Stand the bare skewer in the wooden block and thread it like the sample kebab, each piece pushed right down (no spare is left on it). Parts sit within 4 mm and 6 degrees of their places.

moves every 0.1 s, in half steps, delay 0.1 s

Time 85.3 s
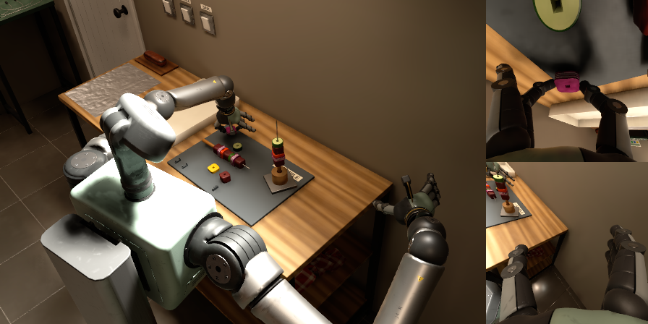C541 R581727472508542590595468506126t500425645i523574647m500574647r477574647e535732355 L461792642501592539400504492035t500529645i523412641m500475646r477410638e413704560

L504424479500524500500i500499499r500506504
L511416471500530500500r500506503
L515420465500534500500r500506503
L519426462498536499500i500503501r500506503
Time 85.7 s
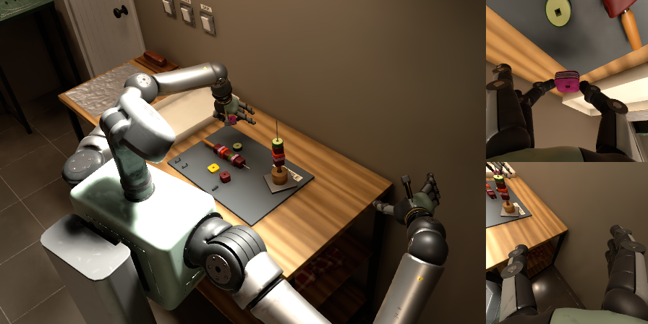C541 R581727472508542590595468506126t500425645i523574647m500574647r477574647e535732355 L463776637508592539401504511035t500528645i523411640m500475646r477417642e402690564

L521430459498536499500i500504502
L522434457499534502500i500505503
L523438456499534502500i500506503
L524440454500534500500e484458492
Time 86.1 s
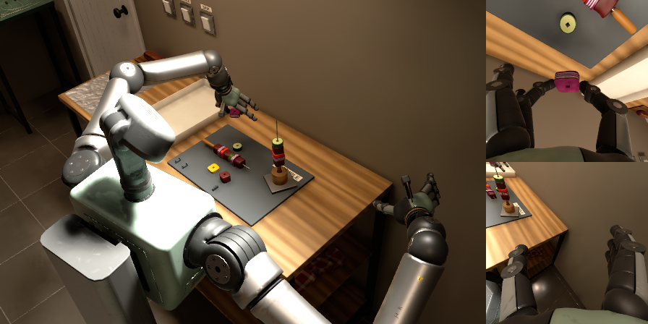C541 R581727472508542590595468506126t500425645i523574647m500574647r477574647e535732355 L468761628517592536407503537035t500528645i523415642m500475646r477422645e394680564

L524440451498536499500
L528442449498536499500i500503501
L529444447500534500500
L529444447500534500500
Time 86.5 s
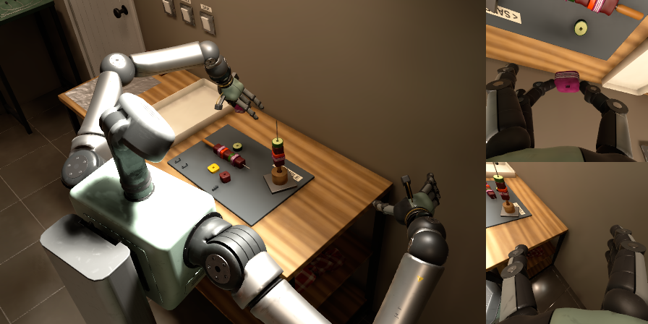C541 R581727472508542590595468506126t500425645i523574647m500574647r477574647e534732355 L474748617526592530420503561035t500528645i523421644m500475646r477422645e390672562

L531444444500534500500
L529448443500534500500
L530450441498534499500
L533450440498534499500
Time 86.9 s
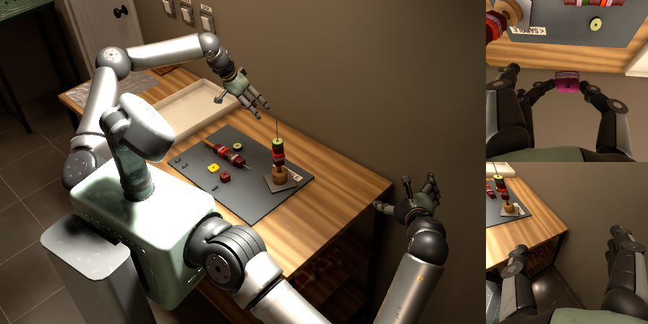C541 R581727472508542590595468506126t500425645i523574647m500574647r477574647e534732355 L482737604533592523439502579035t500528645i523422645m500475646r477422645e389665560

L534452439499534502500e520470484
L536452435500536500500e522466481
L536458433500534500500e522476483
L537460431500534500500e526480485
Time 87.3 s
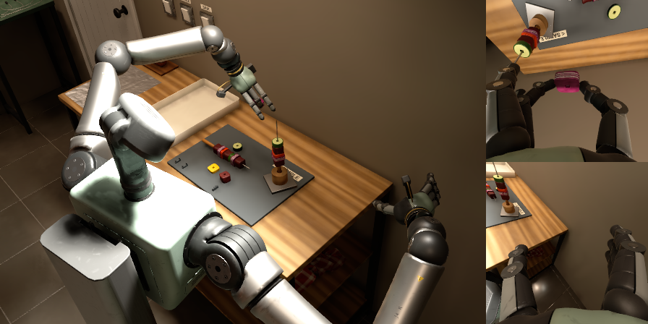C541 R581727472508542590595468506126t500425645i523574647m500574647r477574647e534732355 L490727590537592513462502592035t500528645i523422645m500475646r477422645e391659557

L538464432500534500500e528482485
L538470432498534499500e531484484
L532484438498528499500
L526492448500522500500
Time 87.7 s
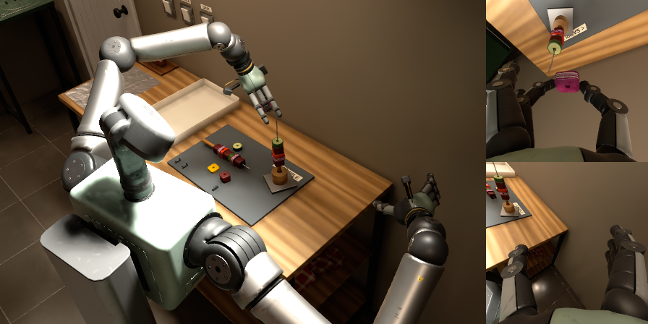C541 R581727472508542590595468506126t500425645i523574647m500574647r477574647e535732355 L499720575539592503486502599035t500528645i523422645m500475646r477422645e396655553

L519500462500516500500
L513504475498510499500
L505504484498506499500
L500502493
